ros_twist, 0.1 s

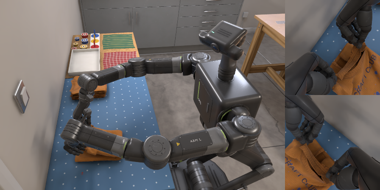R 630 -70 887, -37 19 -91, 91 26 -31, 0, tips 12 47 123, 21 46 124, 4 58 127, -13 47 122, -27 49 110. L 644 50 887, -41 -5 -91, -77 56 31, 0, tips 17 -51 120, 17 -60 126, 4 -50 123, -12 -49 122, -28 -51 110. Base. Camera 498 665 1714, -13 -74 -66, -99 16 2

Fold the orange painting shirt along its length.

right_twist: {linear: {x: -0.030, y: 0.011, z: 0.059}, angular: {x: 0.00, y: 0.00, z: 0.00}}
right_gripper: {position: 0.000}
right_thumb: {thumb_x: 0.000, thumb_y: 0.000, thumb_z: 0.000}
right_index: {index_x: 0.000, index_y: 0.000, index_z: 0.000}
right_middle: {middle_x: 0.000, middle_y: 0.000, middle_z: 0.000}
right_ring: {ring_x: 0.000, ring_y: 0.000, ring_z: 0.000}
right_little: {little_x: 0.000, little_y: 0.000, little_z: 0.000}
left_twist: {linear: {x: -0.018, y: 0.008, z: 0.062}, angular: {x: -0.01, y: 0.04, z: 0.00}}
left_gripper: {position: 0.000}
left_thumb: {thumb_x: 0.000, thumb_y: 0.000, thumb_z: 0.000}
left_index: {index_x: 0.000, index_y: 0.000, index_z: 0.000}
left_middle: {middle_x: 0.000, middle_y: 0.000, middle_z: 0.000}
left_ring: {ring_x: 0.000, ring_y: 0.000, ring_z: 0.000}
left_little: {little_x: 0.000, little_y: 0.000, little_z: 0.000}
cmd_vel: {linear: {x: 0.000, y: 0.000}, angular: {z: 0.00}}
